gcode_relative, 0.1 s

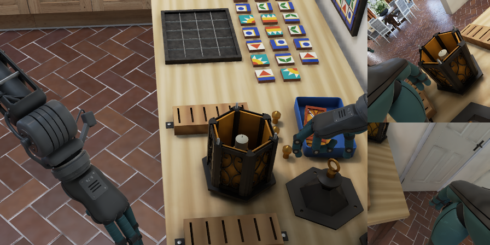R 265 -260 1005, 1 0 -100, 98 17 1, 96, tips 15 -12 123, 21 106 124, 4 106 125, -13 107 122. L 385 195 986, 0 -2 -100, 73 68 -2, 86, tips 15 4 124, 24 -97 125, 6 -97 126, -10 -40 66. Base. Camera 733 -498 1752, -55 47 -69, 65 76 0

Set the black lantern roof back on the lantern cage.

T2 G91 G1 X2.4 Y7.0 Z-1.6 A0.0 B0.0 C4.2 S85.8
